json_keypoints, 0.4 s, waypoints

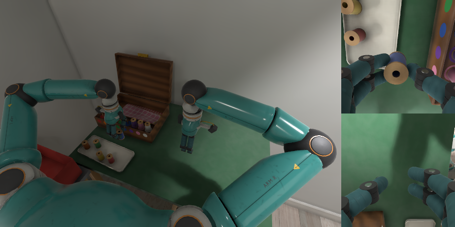R 394 -180 962, 0 0 -100, -99 14 0, 24, tips 0 -21 146, 12 20 146, -12 20 147. L 432 139 905, 0 1 -100, 99 -14 0, 18, tips 0 18 145, 12 -18 147, -12 -18 146. Base. Camera 1 -219 1479, 71 20 -68, 24 -97 -3
{"right": {"points": [394.2, -179.9, 1082.4, 416.1, -183.2, 962.4, 372.3, -176.9, 962.4], "thumb": [0.0, -21.4, 145.6], "index": [11.5, 20.1, 146.5], "middle": [-11.5, 19.9, 146.5]}, "left": {"points": [431.5, 137.9, 1024.6, 450.8, 136.1, 904.6, 412.8, 141.6, 904.6], "thumb": [0.0, 17.8, 144.9], "index": [11.5, -17.7, 146.6], "middle": [-11.5, -17.7, 145.9]}, "base": [0.0, 0.0, 0.000]}

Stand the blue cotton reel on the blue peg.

{"right": {"points": [394.3, -179.8, 1082.4, 416.0, -183.1, 962.4, 372.5, -176.8, 962.4], "thumb": [0.0, -21.2, 145.5], "index": [11.5, 20.1, 146.7], "middle": [-11.5, 20.0, 146.7]}, "left": {"points": [516.0, 166.5, 1035.6, 528.0, 165.7, 915.6, 504.6, 169.1, 915.6], "thumb": [0.0, 9.5, 141.6], "index": [11.5, -10.6, 143.8], "middle": [-11.5, -11.9, 144.3]}, "base": [0.1, 0.0, 0.000]}
